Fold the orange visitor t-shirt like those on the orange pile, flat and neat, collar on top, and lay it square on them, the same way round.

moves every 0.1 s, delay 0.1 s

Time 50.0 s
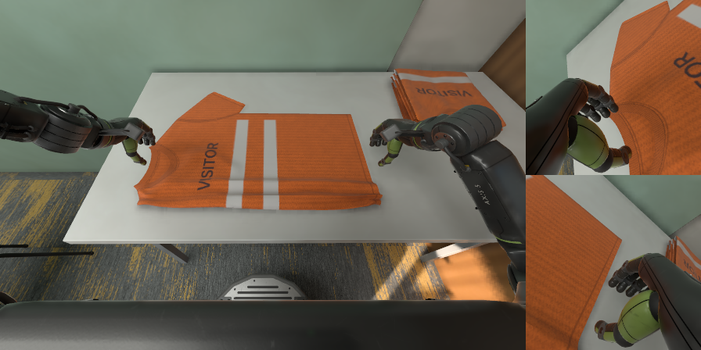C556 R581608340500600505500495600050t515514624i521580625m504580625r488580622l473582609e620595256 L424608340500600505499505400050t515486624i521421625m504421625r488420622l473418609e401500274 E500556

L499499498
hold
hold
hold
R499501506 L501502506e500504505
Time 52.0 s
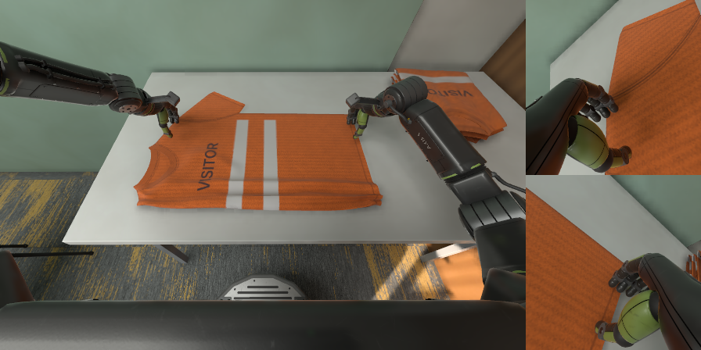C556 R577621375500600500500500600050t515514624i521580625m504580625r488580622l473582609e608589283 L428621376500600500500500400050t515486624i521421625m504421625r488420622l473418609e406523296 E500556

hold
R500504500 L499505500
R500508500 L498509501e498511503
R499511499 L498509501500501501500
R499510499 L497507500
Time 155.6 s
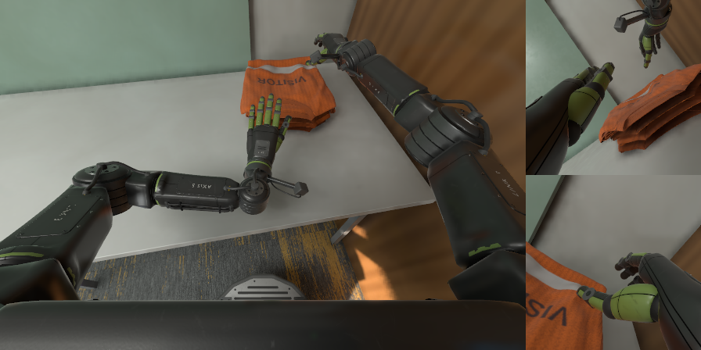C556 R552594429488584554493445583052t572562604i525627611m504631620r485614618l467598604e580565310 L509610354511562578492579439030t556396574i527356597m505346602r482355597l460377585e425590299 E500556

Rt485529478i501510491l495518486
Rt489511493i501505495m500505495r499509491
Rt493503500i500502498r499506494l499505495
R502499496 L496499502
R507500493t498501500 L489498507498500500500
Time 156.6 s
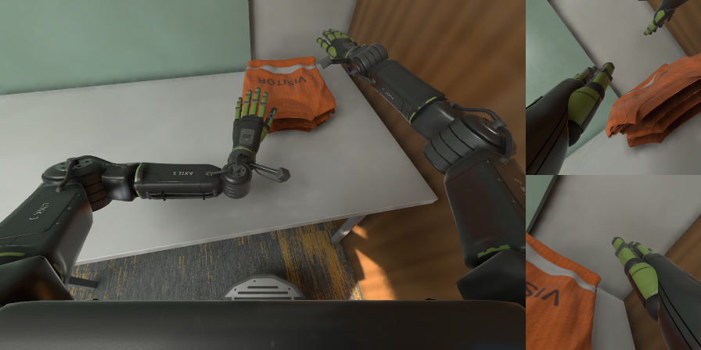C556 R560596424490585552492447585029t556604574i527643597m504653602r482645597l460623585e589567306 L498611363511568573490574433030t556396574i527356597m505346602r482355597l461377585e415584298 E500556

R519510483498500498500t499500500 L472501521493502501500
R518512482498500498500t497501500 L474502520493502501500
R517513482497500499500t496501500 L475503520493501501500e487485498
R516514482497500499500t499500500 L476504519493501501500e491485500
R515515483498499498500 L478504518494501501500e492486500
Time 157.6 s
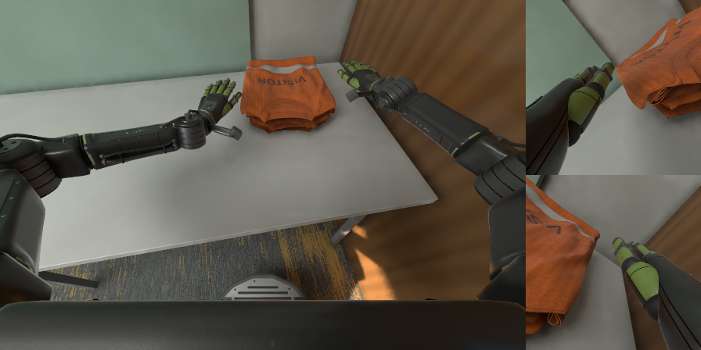C556 R578612405495589545489454588029t555604574i527643597m504653602r482645597l460623585e609573291 L472616385510585552483553417030t556396574i527356597m505346602r482355597l461377585e402569296 E500556

R511524480497500500500 L486515513492500501500
R507527485497500500500 L490520509494500501500
R503529492 L496523504496500501500
R500527496499500500500 L499524501e509509503
R499521498 L501521499
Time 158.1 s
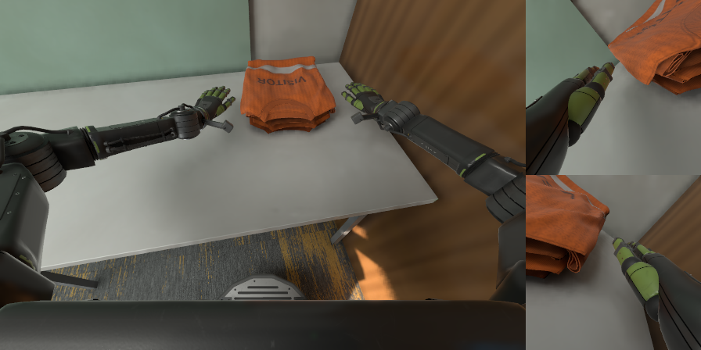C556 R583627397495591541489459590029t555604574i527643597m504653602r482645597l460623585e613578285 L466627390508591541482542411030t556396574i527356597m505346602r482355597l461377585e405569298 E500556

R499513499 L502513499
L501505499
hold
hold
hold
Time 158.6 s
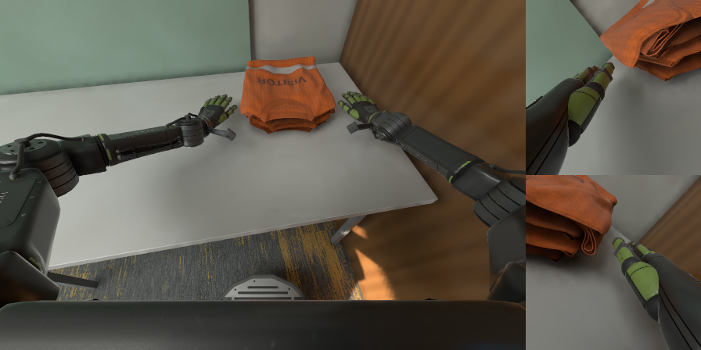C556 R583634397495591541489459591029t555604574i527643597m504653602r482645597l460623585e611581285 L467633390508591540482541411030t556396574i527356597m505346602r482355597l461377585e407572298 E500556

hold
hold
R500499500
R500499501
hold
R499498499
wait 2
R498499498 L501499499
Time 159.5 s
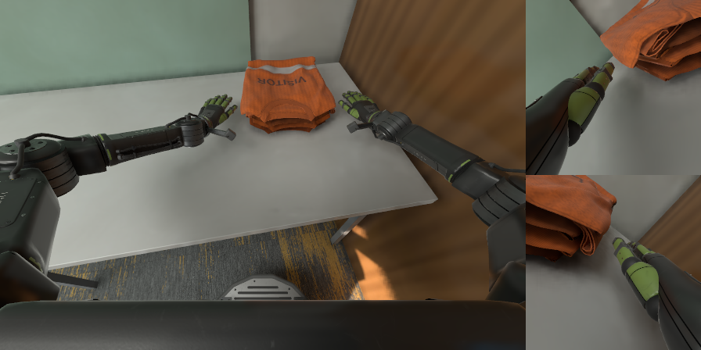C556 R583634397495591541489459591029t555604574i527643597m504653602r482645597l460623585e611581285 L467633390508591540482541411030t556396574i527356597m505346602r482355597l461377585e407572298 E500556

R496499498 L503500499
R495499499 L504500499
R494499499 L505500500
R493499499 L505500500
R493499498 L505500499
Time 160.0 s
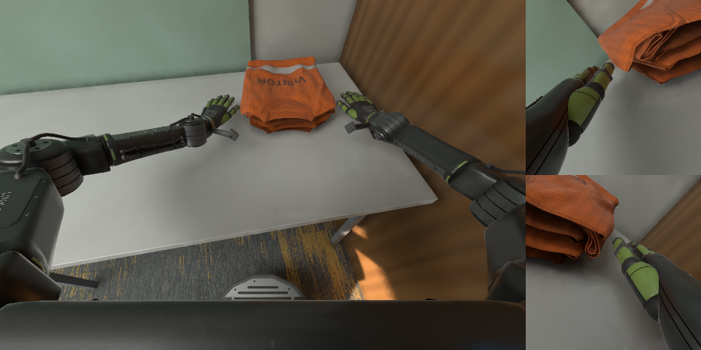C556 R581634397495591541489459591029t555604574i527643597m504653602r482645597l460623585e610582285 L469634391508591540482541411030t556396574i527356597m505346602r482355597l461377585e409573299 E500556

R493500498 L505500499
R494500498 L505500499
R494499499 L505500499
R494499499 L505500499
R493499499 L505500500
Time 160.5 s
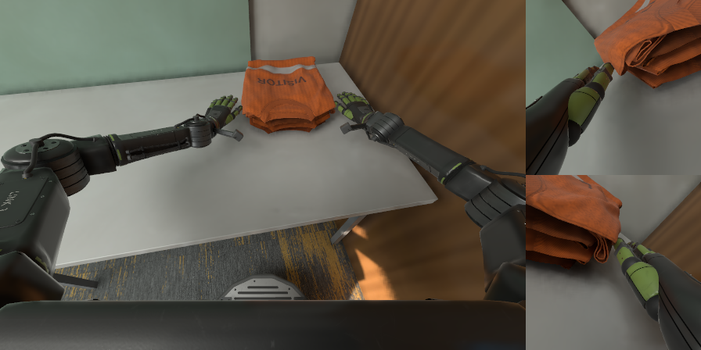C556 R578634397495591541489459591029t555604574i527643597m504653602r482645597l460623585e609583285 L472634391508591540482541411030t556396574i527356597m505346602r482355597l461377585e410574300 E500556

R493499499 L505500500
R494499498 L506499499
R494500498 L505499499
L503499499
R497499499
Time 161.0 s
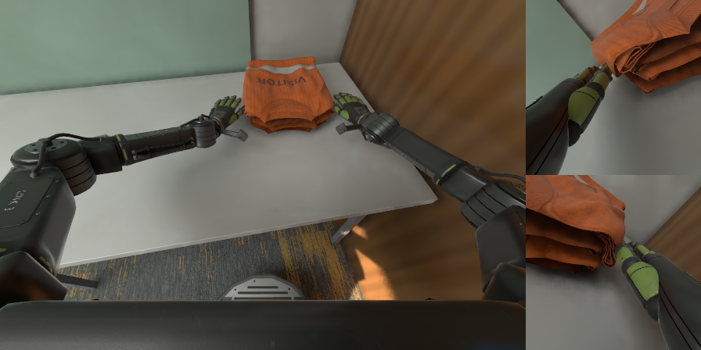C556 R575635397495591541489459591029t555604574i527643597m504653602r482645597l460623585e608584286 L475635391508591540482541411030t555396574i527356597m505346602r482355597l461377585e412575301 E500556

L500499499
hold
Rt501500500
hold
R498498499 L501498499t501500500
R496498499 L503498499
R494498499 L504498500
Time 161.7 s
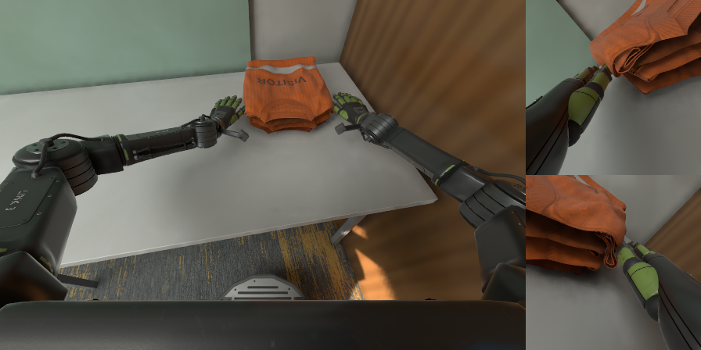C556 R574634397495591541489459591029t555604574i527643597m504653602r482645597l460623585e608585286 L476635391508591541482541411029t556396574i527356597m505346602r482355597l461377585e413575301 E500556

R493498498t502499500 L504498500
R493498498 L505498499t501501500
R493498499 L505497499
R492498499t506498501 L505498499
R492498499t507497501 L504498500e505496504
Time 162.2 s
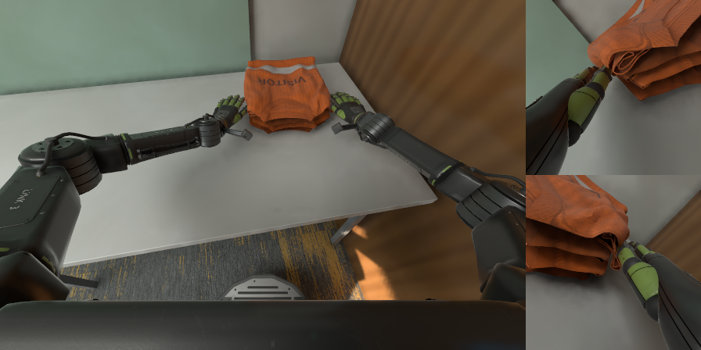C556 R572634397495591541490459591028t552605574i527643597m504653602r482645597l460623585e607586286 L478634391508591541482541411029t554396574i527356597m505346602r482355597l461377585e414575302 E500556

R493499498t507497501 L503499500
Rt507497501
Rt507497501
Lt502501501
Rt505497501
R498501499 L500499499
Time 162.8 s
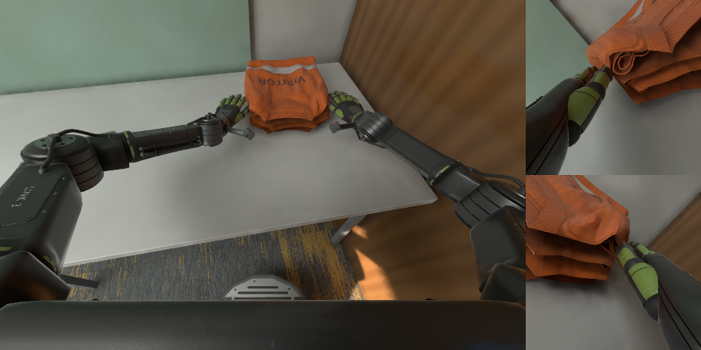C556 R570633396494591541490459591029t556604574i527643597m504653602r482645597l460623585e607586286 L480634391508591541482541411030t555396574i527356597m505346602r482355597l461377585e416574303 E500556

hold
hold
hold
R499499499 L499499499
R499496498t503497502 L498498499t501501500
R500495498t502498501 L496498499t500501500
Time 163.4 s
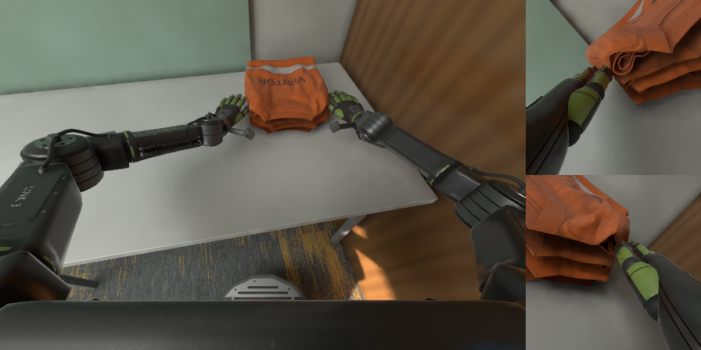C556 R570633397494591541490459591030t557603574i527643597m504653602r482645597l460623585e607586286 L480634391508591541482541411030t555396574i527356597m505346602r482355597l461377585e416574303 E500556

R502496499t500499501 L495498499
R505497500t498501500 L494498499t498499501
R506497500t496501500 L493498499
R507498499t497502500 L492499498t500499500
R508498499 L492499498
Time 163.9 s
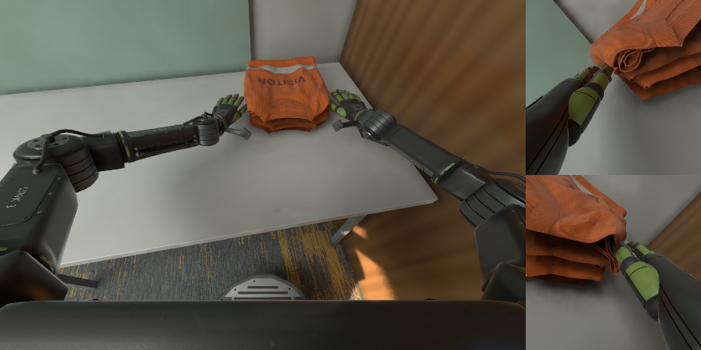C556 R572631397495591541489459591030t555603575i527643597m504653602r482645597l460623585e608584286 L477633391508591541482541411029t554396575i527356597m505346602r482355597l461377585e414573302 E500556

R509498500t501501499 L491499498
R510498500 L490499499t501500500
R511498500 L489499499
R512498500t501500500 L488499498t501500500
R510499499 L489499498t499500500
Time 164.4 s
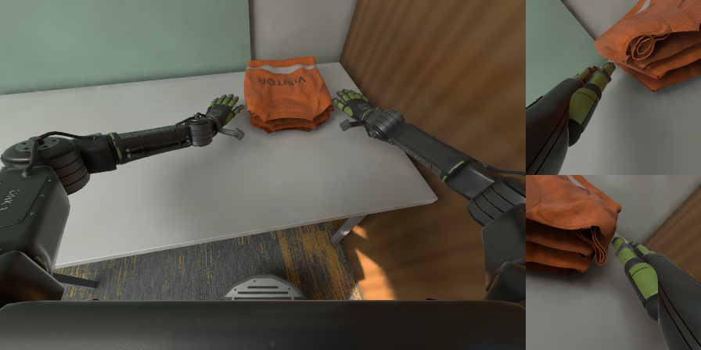C556 R578631397495591541489459591029t556604574i527643597m504653602r482645597l460623585e610582286 L472633391508591541482541411030t557396574i527356597m505346602r482355597l461377585e410573300 E500556

R508499499t499500500 L492499499t499500500
Rt497501500
Rt499500500
Rt499500500
Rt501500500
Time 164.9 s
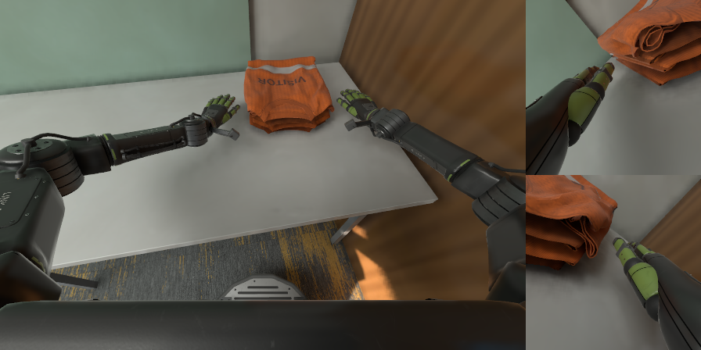C556 R581631397495591541489459591029t555604574i527643597m504653602r482645597l460623585e611581285 L469633391508591540482541411030t555396574i527356597m505346602r482355597l461377585e408573299 E500556

hold
hold
hold
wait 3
Re501491504
R499499499e502485506
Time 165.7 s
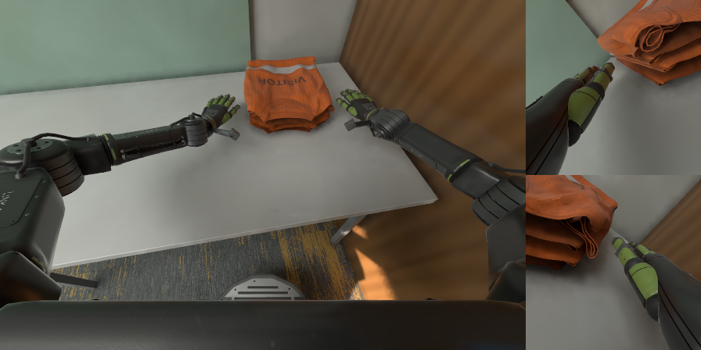C556 R580632397495591540489459591029t556604574i527643597m504653602r482645597l460623585e611579286 L469633391508591540482541411030t555396574i527356597m505346602r482355597l461377585e408573299 E500556

Re501484508
R499499498e501486506
Re500486506
Re499487507
R499499501e497488508 L499498501
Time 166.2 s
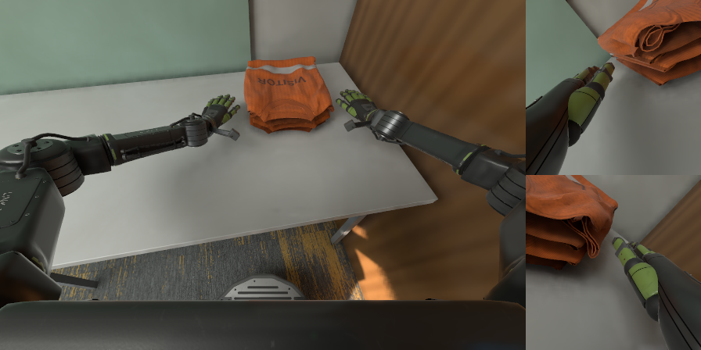C556 R580632397495591541489459591029t556604574i527643597m504653602r482645597l460623585e612573288 L469634391508591540482541411030t555396574i527356597m505346602r482355597l461377585e408573299 E500556

R499502507e491492512 L499499507
R498503515 L499498516
R498507523 L500498525
R497510527 L500498530499500500500
R497509525 L500498528e527493514
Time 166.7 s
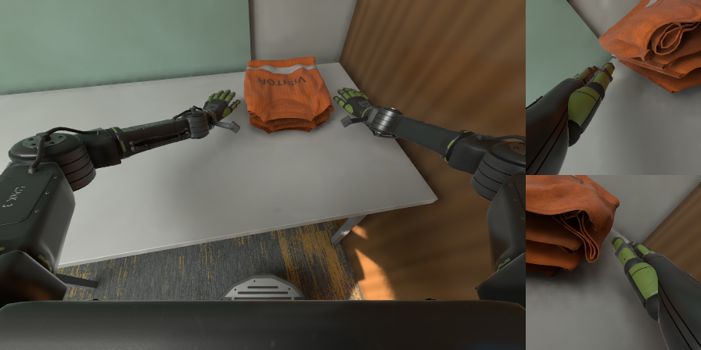C556 R580635405495591540489459591029t556604574i527643597m504653602r482645597l460623585e606570295 L469633399508591540482541410030t555396574i527356597m505346602r482355597l461377585e413573302 E500556

R498507522500500500500 L499498524e526494512
R499505518 L499498520
R500502515500501499500 L499497516
R500501511 L499497512
R497497506501500499500 L500498507
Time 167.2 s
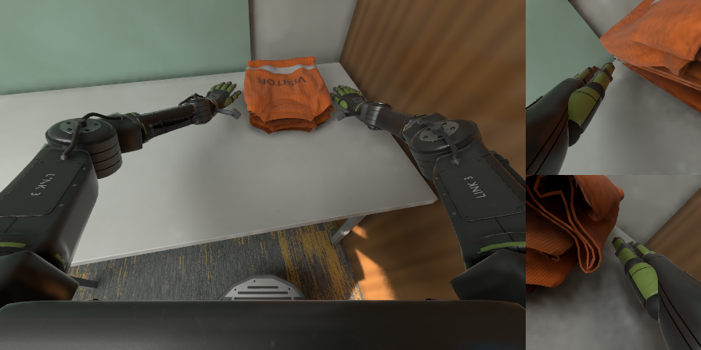C556 R580639417495592540489460591029t556604574i527643597m504653602r482645597l460623585e578573308 L469633412508592539482540410030t555396574i527356597m505346602r482355597l461377585e427569308 E500556

R496496501
hold
hold
hold
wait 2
L500499497
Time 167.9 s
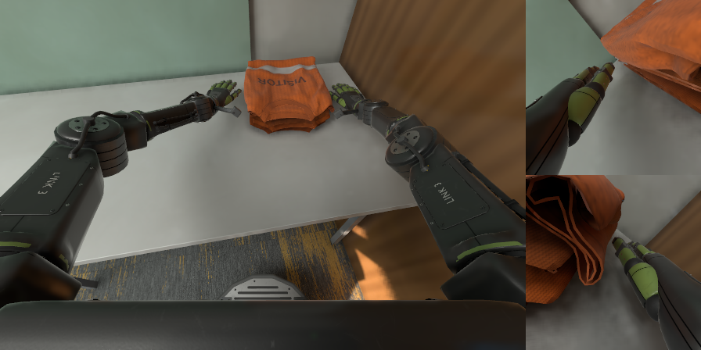C556 R579639418496591540489459591029t556604574i527643597m504653602r482645597l460623585e575575308 L469633413508592540482540410030t555396574i527356597m505346602r482355597l461377585e429570309 E500556

hold
hold
hold
L500499498
R497497496 L501499498
R495496496 L503499498
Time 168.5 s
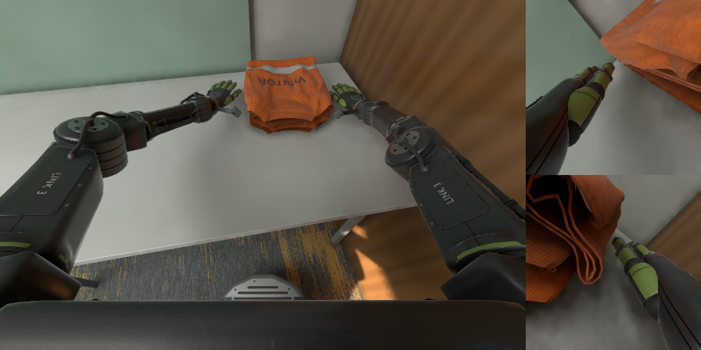C556 R579639418496591540489459591029t556604574i527643597m504653602r482645597l460623585e575575308 L469633413508592540482540410030t555396574i527356597m505346602r482355597l461377585e428570308 E500556

R495495496 L503499498
R494496496 L503499499
R494495496 L503499499
R494495496 L504499498
R494495495500500501500 L504499498
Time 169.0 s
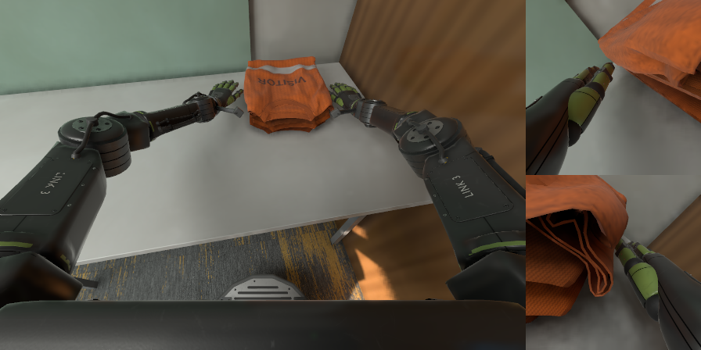C556 R576638417496591540489459591029t556604574i527643597m504653602r482645597l460623585e579570308 L471633413508592540482540410030t555396574i527356597m505346602r482355597l461377585e430570309 E500556

R494496495 L505499498
R494495496 L504499499
R494495497 L504499499501500500500
R495495497 L504499499
R494495496 L504499498
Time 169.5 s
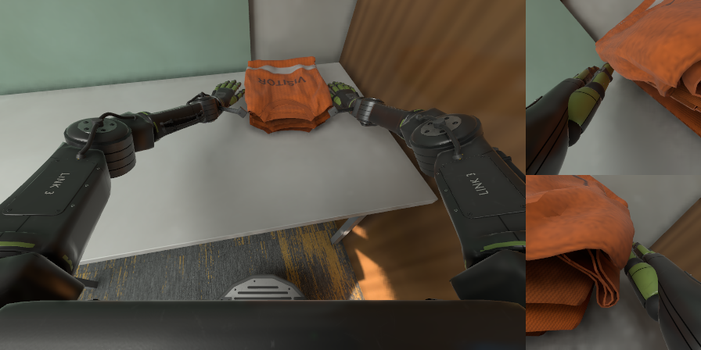C556 R573636417495591540489459591029t556604574i527643597m504653602r482645597l460623585e582568308 L474634413508591540482541411030t555396574i527356597m505346602r482355597l461377585e432571309 E500556

R494495496 L504498498
R494495497 L505498498
R495495497t501500500 L505498499
R495495497 L504498499
R495496497 L503499498
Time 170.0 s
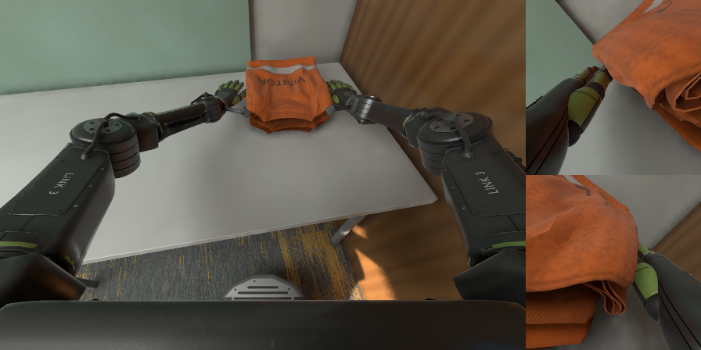C556 R571634417495591540490459591029t556604574i527643597m504653602r482645597l460623585e584566308 L476633413508591540482541411030t555396574i527356597m505346602r482355597l461377585e433571309 E500556

R496497497t497501500 L502499498
R498497497
hold
Rt502499500
hold
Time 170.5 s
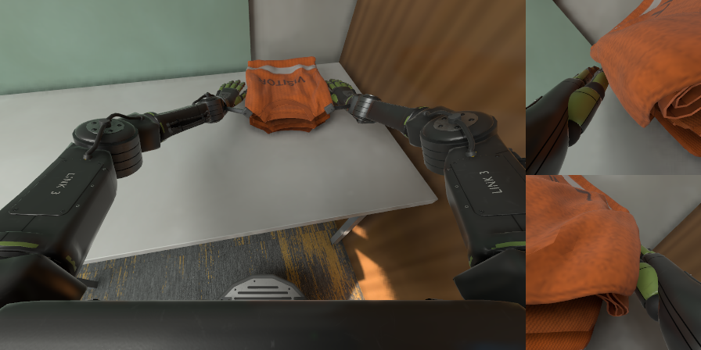C556 R570633417495591540490459591028t553605574i527643597m504653602r482645597l460623585e585566308 L477633413508591540482541411030t555396574i527356597m505346602r482355597l461377585e434571309 E500556

hold
hold
R499498496
hold
R499499496
hold
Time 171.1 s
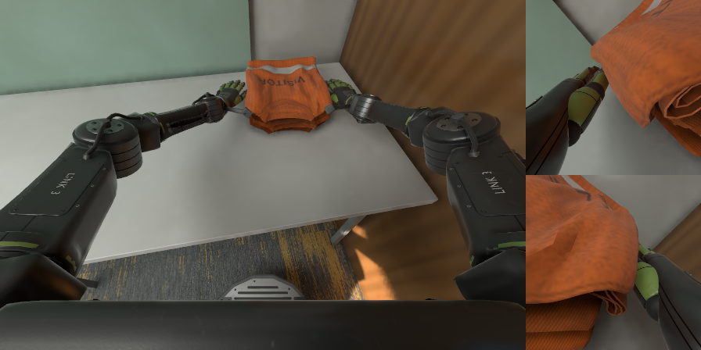C556 R570633416495591540490459591029t555604574i527643597m504653602r482645597l460623585e585566307 L477633413508591540482541411030t555396574i527356597m505346602r482355597l461377585e434571309 E500556

hold
R504500498 L495498498
R510502499 L491499498
R514502499 L487499497
R515502499 L486500496
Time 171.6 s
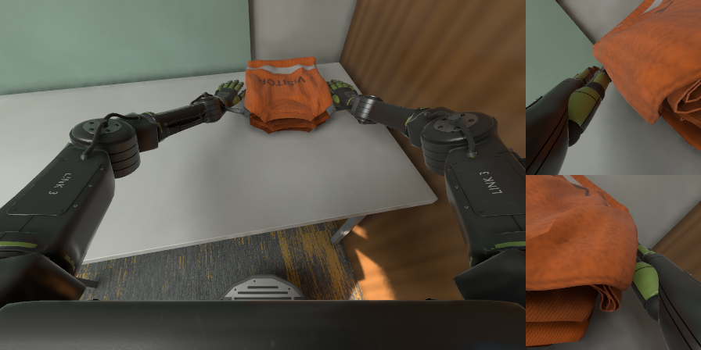C556 R573635417495591540489460591029t555604574i527643597m504653602r482645597l460623585e584566308 L475633413508591540482541411030t555396574i527356597m505346602r482355597l461377585e432571309 E500556

R514502497500500499500 L487499496
R510503494 L489499494
R508504489 L493499490499500500500
R506505484 L495499485e486497498
R506503480 L498498481
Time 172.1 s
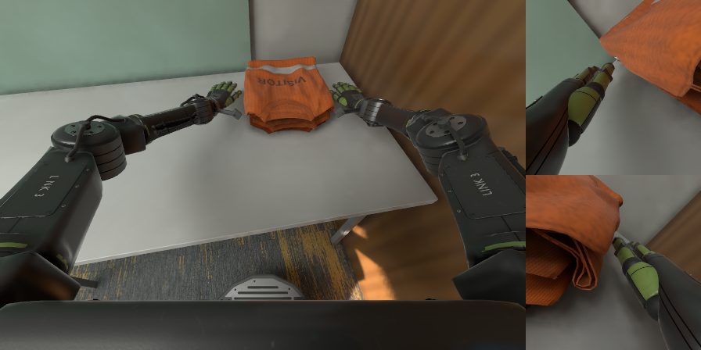C556 R580637414495592540489460591029t555604574i527643597m504653602r482645597l460623585e589568305 L469634410508592540482540410030t555396574i527356597m505346602r482355597l461377585e424570307 E500556

R505501478 L499498478
R504500479 L499498478500500500500
R502502480 L499499480
R501503481 L500500482
R501503481e515517481 L500500482
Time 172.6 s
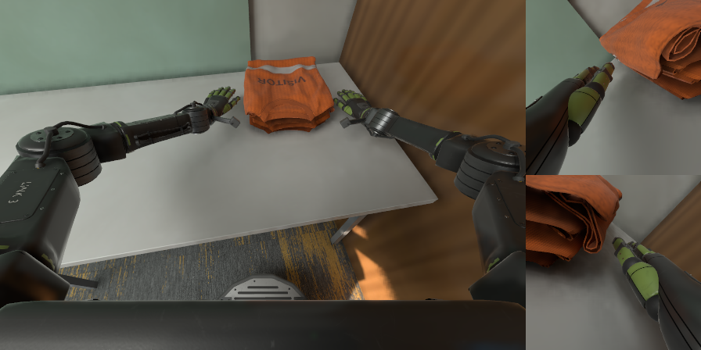C556 R582638405496592540489460591029t556604574i527643597m504653602r482645597l460623585e602573297 L469633401508591540482541410030t555396574i527356597m505346602r482355597l461377585e415571304 E500556

R500502481 L500498482
R499502481 L501498482
R498501485e507512487 L501499485
R499501489 L500500489
R499500494 L500499494
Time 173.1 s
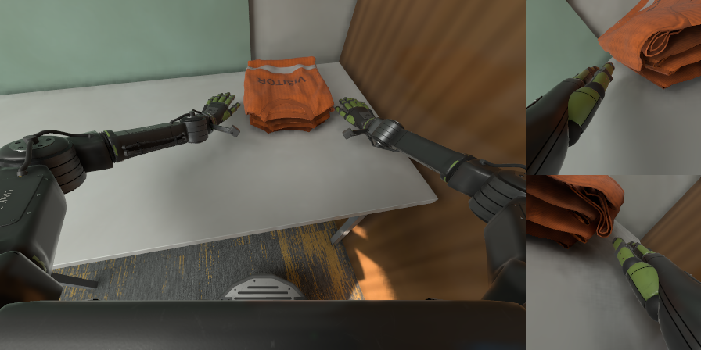C556 R582640396496591540489460591029t556604574i527643597m504653602r482645597l460623585e609580287 L469633392508591540482541410030t555396574i527356597m505346602r482355597l461377585e409572300 E500556

L500499498
R499499499
R499499499501500500500
hold
hold
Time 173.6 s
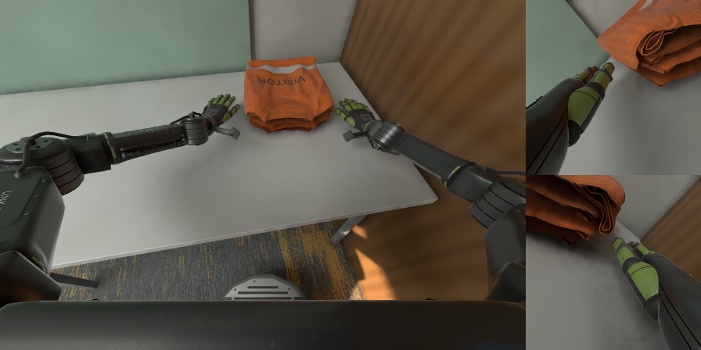C556 R582640395495591541489459591029t556604574i527643597m504653602r482645597l460623585e610582285 L470633391508592540482540410030t555396574i527356597m505346602r482355597l461377585e408573299 E500556

hold
hold
R500499500
L499498500
R499499500
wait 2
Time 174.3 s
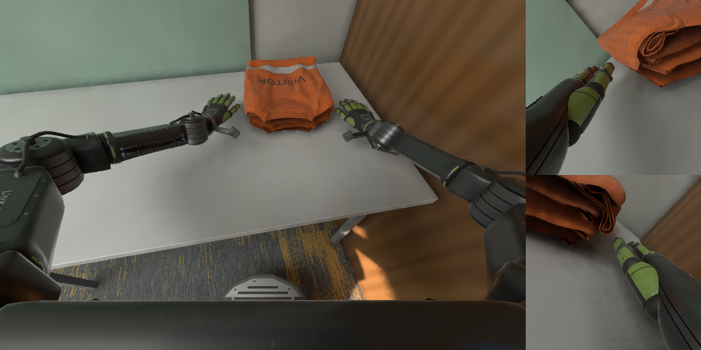C556 R582641395495591541489459591029t556604574i527643597m504653602r482645597l460623585e610582285 L470633391508592540482540410030t555396574i527356597m505346602r482355597l461377585e408572300 E500556

R500498499
R499499499 L500499499
R497500498 L501500499e503498502
R495502498 L501500499
R494502498 L501499499
R495502498 L501500499
R495500498 L502500499
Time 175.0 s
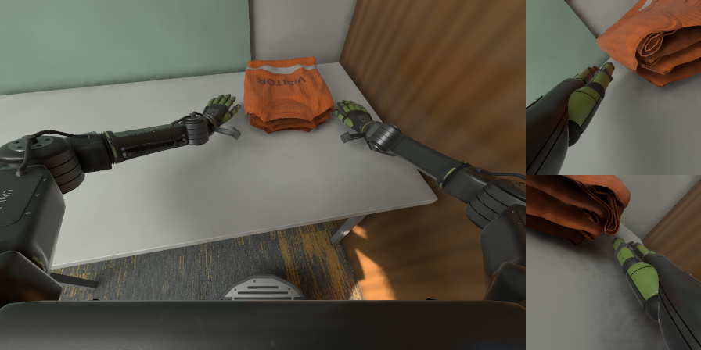C556 R580642395495591541489459591029t556604574i527643597m504653602r482645597l460623585e609584285 L470633391508592540482540410030t555396574i527356597m505346602r482355597l461377585e409572300 E500556

R494500498e496507500 L503500499
R494500498e496507499 L504500499
R496498498e498503500 L504500499
R497494499500500500500e499499501 L504500500
R498493499e500498501 L503501500
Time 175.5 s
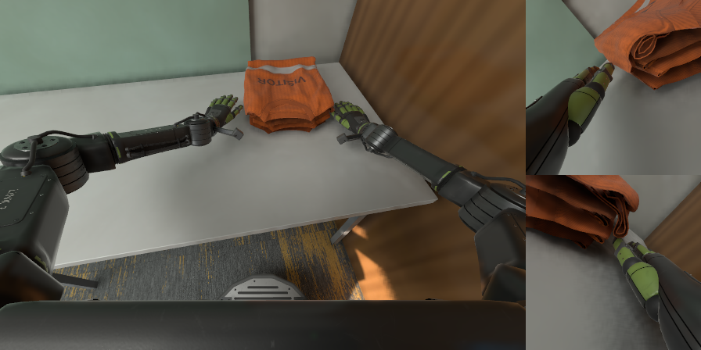C556 R578642395495591541489459591029t556604574i527643597m504653602r482645597l460623585e608586285 L472634391508592540482540410030t555396574i527356597m505346602r482355597l461377585e411573301 E500556

R498493499 L503500499
R498493499 L502500498
R498492499 L503499499
R498493499 L503500499
R498493499 L503500499
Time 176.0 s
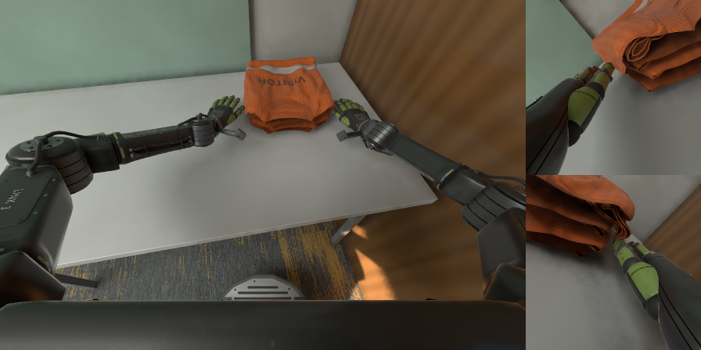C556 R577639395495591540489459591029t555604574i527643597m504653602r482645597l460623585e609585285 L474634391508591540482540410030t555396574i527356597m505346602r482355597l461377585e412574301 E500556

R498493498 L502499500
R498493498 L502499500
R497494499 L503499499
R495494499 L503499499
R494494499 L503498499
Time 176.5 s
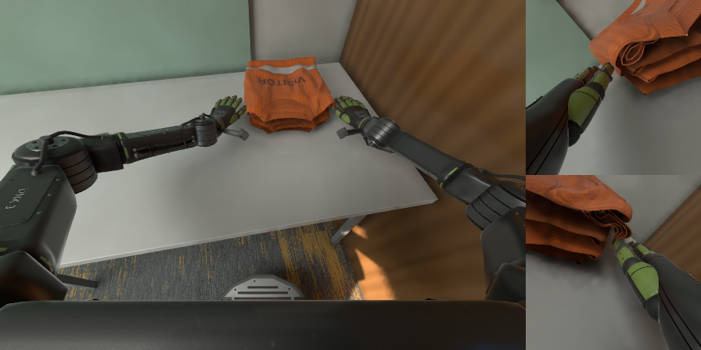C556 R576637395495591540489459591029t555604574i527643597m504653602r482645597l460623585e610584285 L476635391508592540482540410030t555396574i527356597m505346602r482355597l461377585e413574302 E500556

R495495499 L503498499
R495496499 L503498499
R496497499 L502498499
L501498499
Lt501500500
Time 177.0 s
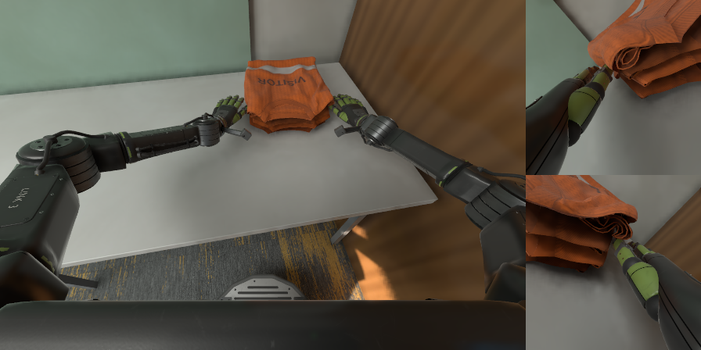C556 R574635395495591540489459591029t555604574i527643597m504653602r482645597l460623585e609583285 L477634391508591540482540410030t555396574i527356597m505346602r482355597l461377585e414574302 E500556

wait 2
R499498498
R498497498 L501498499
R497497498 L501498499501500500500
R495496498 L502498499t502500499
R494496498 L502498499
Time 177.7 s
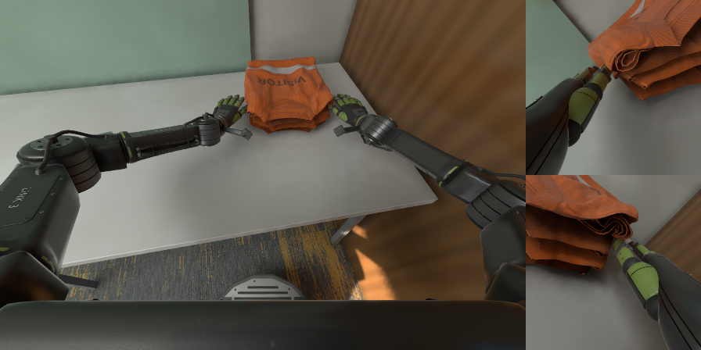C556 R573634394495591540489459591029t555604574i527643597m504653602r482645597l460623585e609584285 L478634391508591540483541410029t554396575i527356597m505346602r482355597l461377585e415574302 E500556

R494497498 L503497499
R494497498 L503498499t503501500
R494497497 L502498500t503502500
R494497497 L502498500t503502501
R494498498 L502498499
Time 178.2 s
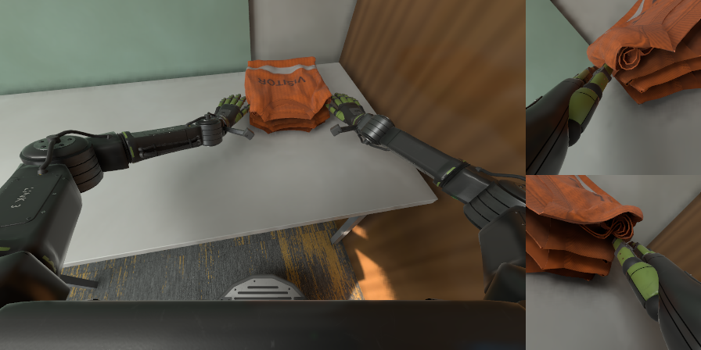C556 R570633393495591540489459591029t555604574i527643597m504653602r482645597l460623585e609584285 L479633391508591540482541411030t558397574i527356597m505346602r482355597l461377585e416574303 E500556

R494498498 L502498499t499500501
R495499498
R496499499 Lt499500500
L500499499
R499498499 Lt499500500
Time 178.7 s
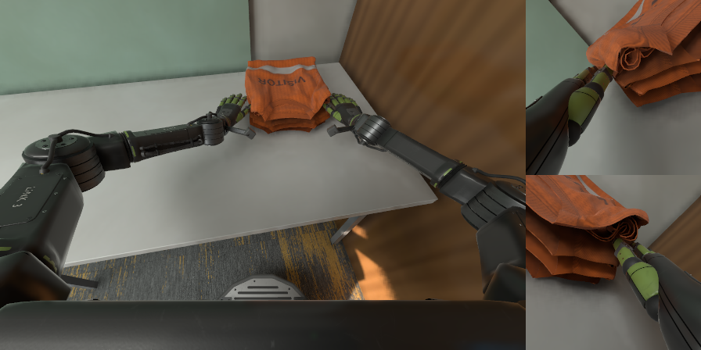C556 R568633393495591540489459591029t555604574i527643597m504653602r482645597l460623585e608585285 L480633391508591540482541411030t557397574i527356597m505346602r482355597l461377585e416574303 E500556

hold
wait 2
R500499497
R500498494
R500498492 L499499498t500499500
R500498490500500501500 L498499498
